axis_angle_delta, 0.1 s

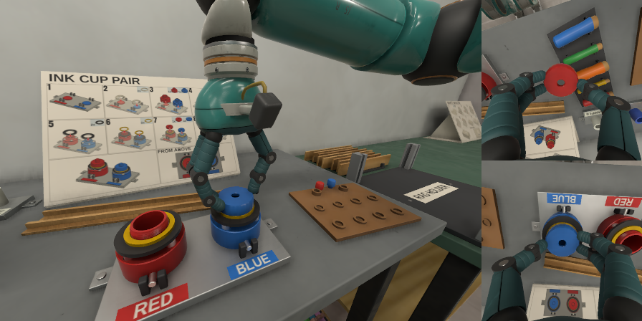R 385 -112 86, 1 -3 -100, -8 100 -3, 44, tips 0 -31 144, 12 30 146, -12 30 146. L 395 242 121, 0 1 -100, 32 95 0, 45, tips 0 31 145, 12 -31 146, -12 -31 146. Base. Head -23 20. Camera 192 -37 208, 86 -37 -34, -40 -92 0

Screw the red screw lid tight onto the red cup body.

right position: 0.0 0.1 -0.2; rotation: 0.76 0.30 0.58 0.9; gripper: 2.9; thumb: 0.0 1.6 -0.4; index: 0.0 -1.3 -0.3; middle: 0.0 -1.4 -0.3
left position: 0.1 0.0 0.0; gripper: 3.0; thumb: 0.0 -3.2 -1.1; index: 0.0 2.7 -0.9; middle: 0.0 2.7 -0.9
base: 0.0 0.0 0.0
head: 0.1 0.0
